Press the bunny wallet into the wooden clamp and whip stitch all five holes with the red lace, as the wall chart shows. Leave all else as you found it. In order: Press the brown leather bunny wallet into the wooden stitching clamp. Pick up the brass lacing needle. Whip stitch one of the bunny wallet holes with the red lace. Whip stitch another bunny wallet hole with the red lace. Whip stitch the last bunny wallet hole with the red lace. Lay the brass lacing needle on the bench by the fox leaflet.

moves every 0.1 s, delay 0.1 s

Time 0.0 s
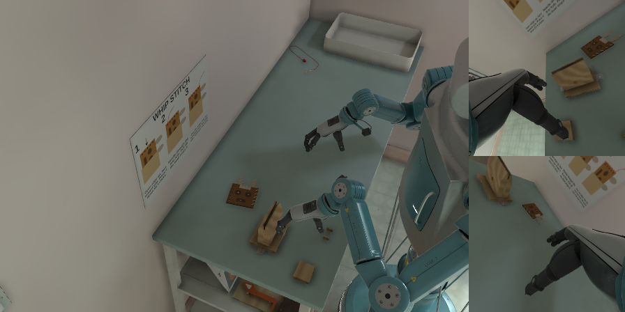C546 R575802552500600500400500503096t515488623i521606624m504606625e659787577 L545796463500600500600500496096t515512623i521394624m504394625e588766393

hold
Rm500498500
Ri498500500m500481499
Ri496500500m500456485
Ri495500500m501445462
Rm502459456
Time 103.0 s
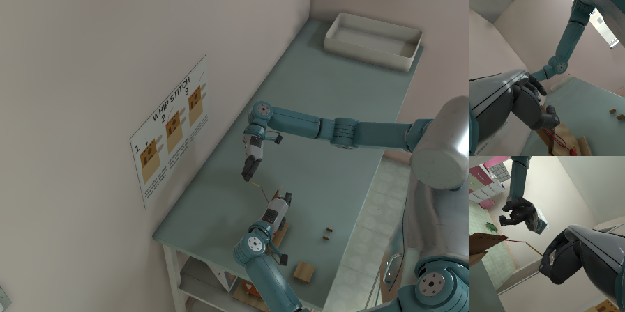C546 R504770491460572443507440420000t518539606i519550608m507545564e586766534 L534784470535575556469565431016t518475606i517431607m506456574e546781373

R504456513500503519500 L505499498494504502500
R503457513500503519500 L505499498494504502500
R503457514501504519500 L505499498493504502500
R503456514501504518500 L505499498494504502500
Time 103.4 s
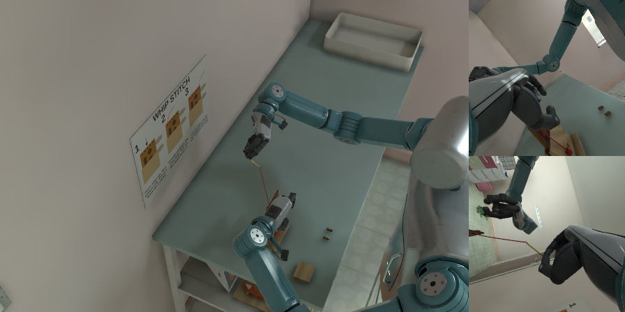C546 R505752497439559447518445419000t518539606i519550608m507545563e589765539 L536784469536581546462558427016t518475606i517431607m506456574e544777373

R504455514501504518500e503490509 L505499499495503502500
R505454514501503518500e502489509 L503499500496502501500
R507452514501503518500e501488508 L502499500
R508450514501503517500 L501500500499501500500
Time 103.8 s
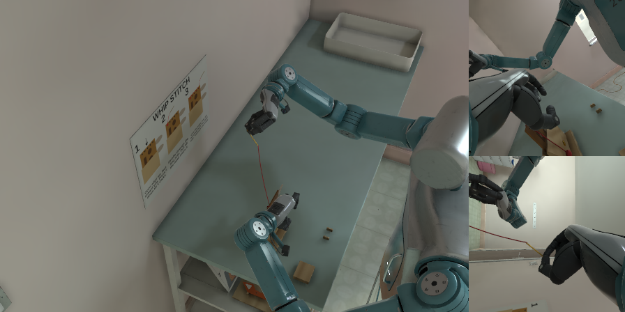C546 R506732503423542452527453416000t518539606i519550608m507545563e591761543 L538784468535586538458551425016t518475606i517431607m506456574e542775374

R508449514501504517500
R508449514500504517500
R508452513500503517500
R506462510501502514500
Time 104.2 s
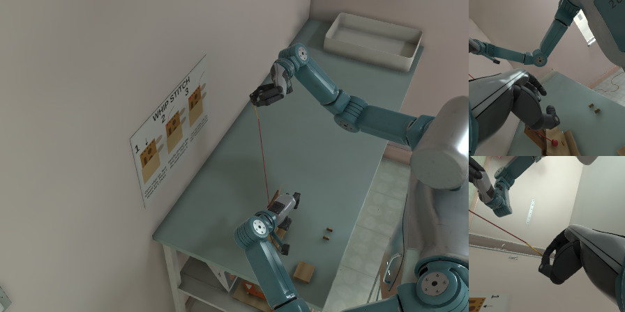C546 R509710509413522457533462414000t518539606i519550608m507545563e590756545 L538784468535586537457550425016t518475606i517431607m506456574e541774375

R504474507501502509500
R502487504500501504500
hold
hold
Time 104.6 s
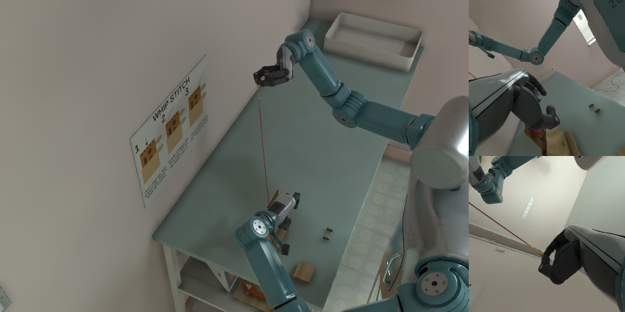C546 R511698512409510459536468412000t518539606i519550608m507545563e588751545 L538784468535586537457550425016t518475606i517431607m506456574e541774375

hold
R500500500
hold
hold
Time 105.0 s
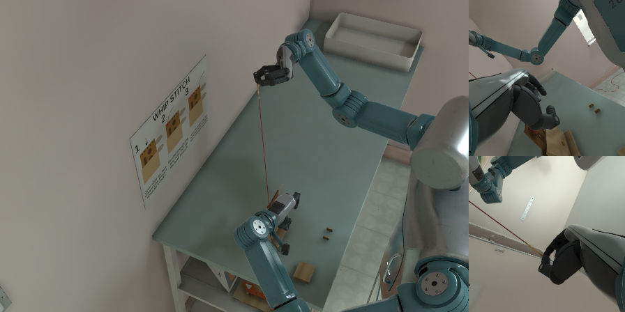C546 R511698512409510459536468413000t518539606i519550608m507545563e588751545 L538784468535586537457550425016t518475606i517431607m506456574e541774375

R500498501
R499496501
R499494502
R499495502
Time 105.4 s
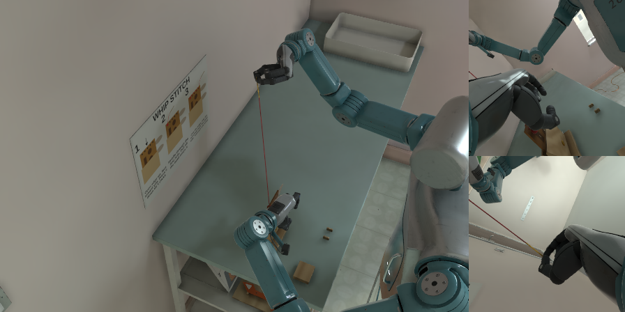C546 R511697513409510459536468413000t518539606i519550608m507545563e588751545 L538784468535586537457550425016t518475606i517431607m506456574e541774375

R500496501
hold
hold
hold
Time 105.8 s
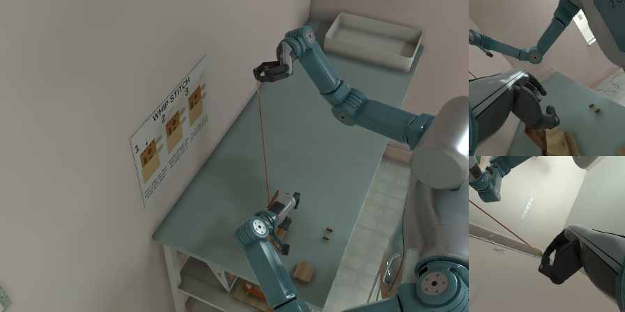C546 R510696513409510459536468413000t518539606i519550608m507545563e588749545 L538784468535586537457550425016t518475606i517431607m506456574e541774375

hold
R506500495499500498500
R514501488498499496500e508506506
R525501479497498493500e512509508
R533501472496497491500e515510509
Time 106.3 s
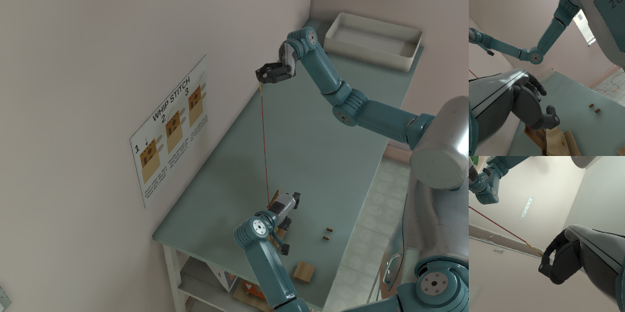C546 R513696511410512458536466413000t518539606i519550608m507545563e589750546 L538784468535586537457550425016t518475606i517431607m506456574e541774375

R538503466495497489500
R539507464495497487500
R539511464494496486500
R537515465494495486500
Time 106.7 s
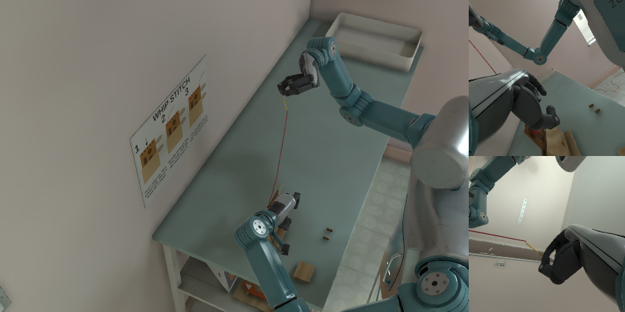C546 R528697497414522455532455417000t518539606i519550608m507545563e596755550 L538784468535586537457550425016t518475606i517431607m506456574e541774375

R532522469493495486500
R525530475493496485500
R515540484493496485500e522523502
R507548492493495485500
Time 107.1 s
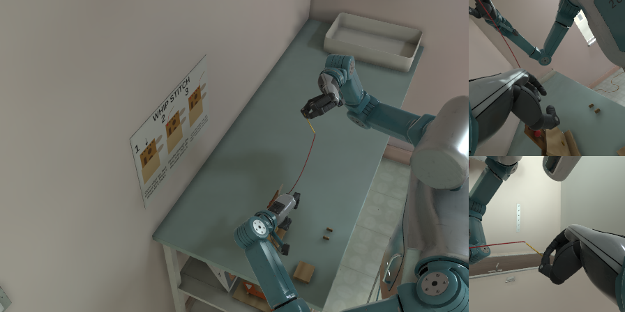C546 R542707484422535447525441424000t518539606i519550608m507545563e603761552 L538784468535586537457550425016t518475606i517431607m506456574e541774375

R502553497493495484500
R501554499494495484500
R500555499494496485500
R499556500494496485500
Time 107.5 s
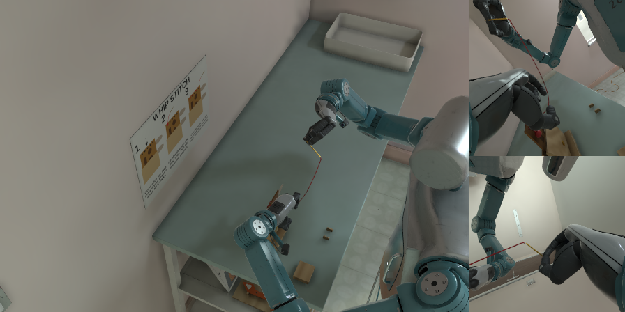C546 R544728481435545438516429432000t518539606i519550608m507545563e613773550 L538784468535586537457550425016t518475606i517431607m506456574e541774375

R497556501494496485500e521522489
R495556502494496485500
R492555503494496485500
R490555504494496485500
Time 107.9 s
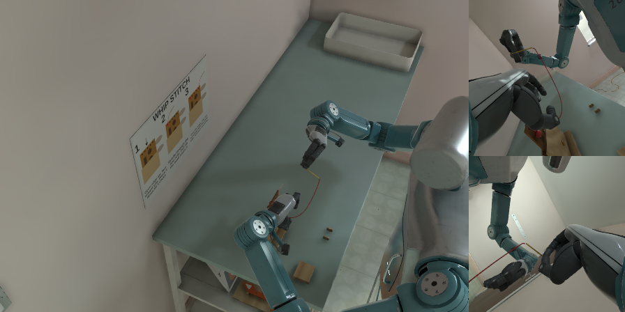C546 R544752481449551430503420440000t518539606i519550608m507545563e623784545 L538784468535586537457550425016t518475606i517431607m506456574e541774375

R489555503495496485500 L500500501
R488554501495497486500 L501500502
R485550496495497487500 L503500507
R483543491496497488500e487507486 L505500510
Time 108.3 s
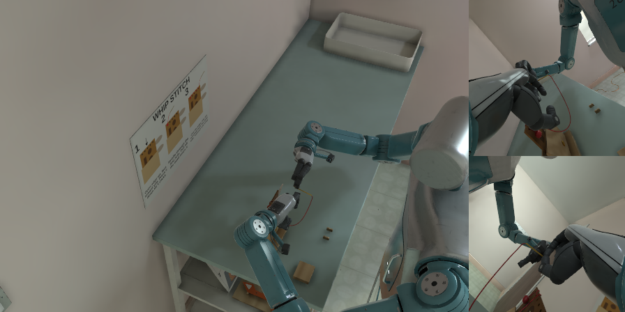C546 R540775482464553423489416447000t518539606i519550608m507545563e624791537 L538784468535586537457550425016t518475606i517431607m506456574e541774375

R485531489498498491500e486503489 L506500511
R489520490499499495500e490502491 L504500509
R495509494 L503500505
R498503498500500499500
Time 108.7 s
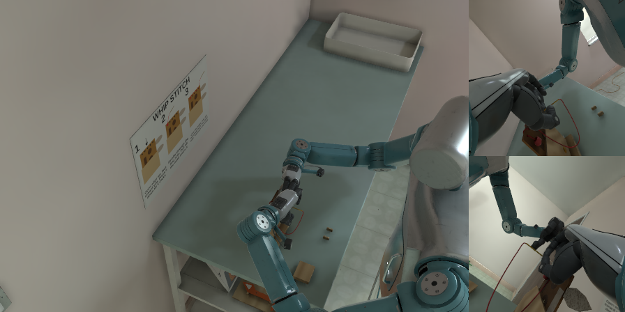C546 R534789478473553419480415451000t518539606i519550608m507545563e618793532 L541784473535586537457550425016t518475606i517431607m506456574e541774378

L500500500
hold
hold
hold
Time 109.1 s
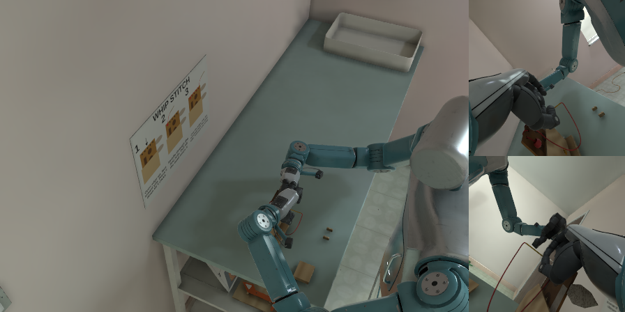C546 R534790477474553419479415451000t518539606i519550608m507545563e618793531 L541784473535586537457550425016t518475606i517431607m506456574e541774378

hold
hold
hold
hold
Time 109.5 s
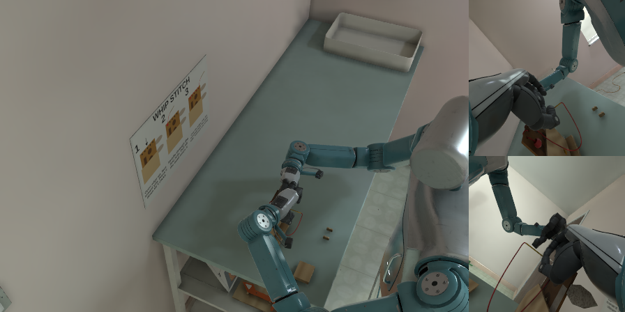C546 R534790477474553419479415451000t518539606i519550608m507545563e618793532 L541784473535586537457550425016t518475606i517431607m506456574e541774378

hold
hold
L500502500503500499500t500495500i500505500
L500503499507500497500
L500505499512500494500
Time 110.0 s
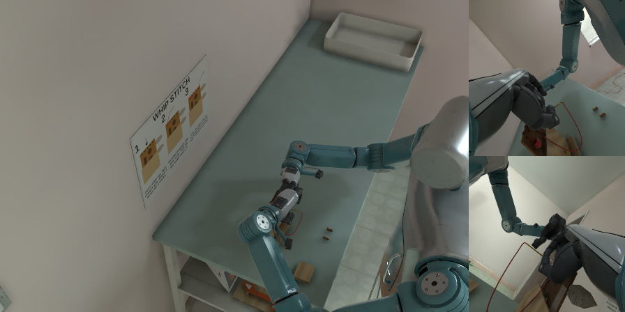C546 R534790477474553419479415451000t518539606i519550608m507545563e618793532 L541784473536584539458553426013t517473607i517434607m506456574e542775378

L501507499515500493500t500498500i501505500
L501508499516500492500
L501508499516499492500t500498500i501505500
L503510501516499492500t500497500i500505500
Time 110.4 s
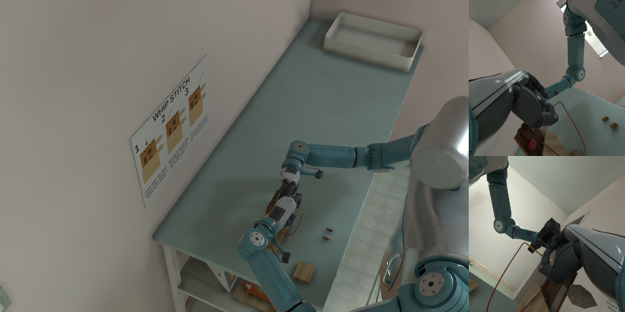C546 R534790477474553419479415451000t518539606i519550608m507545563e618793532 L541786473545570556464571439007t518470607i518439608m506456574e548783377

L504511504516500492500t500497500i500505500
L505510506513500493500t500497500i500505500
L505508507509500495500t500497500i500505500
L503505505505500498500t500497500i501505500
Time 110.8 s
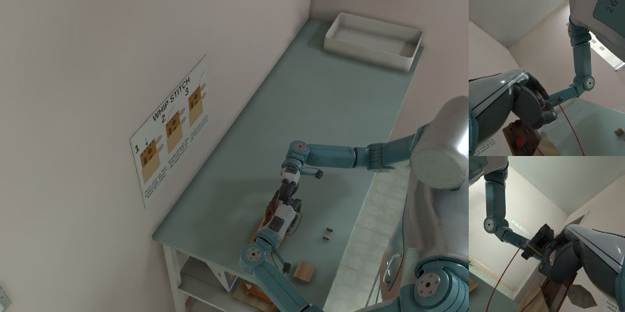C546 R534790477474553419479415451000t518539606i519550608m507545563e618793532 L543790475551552569473585455001t517466607i519444608m506456574e556790381

Lt500497500
Lt500496500
Li499500500
Lt500496500
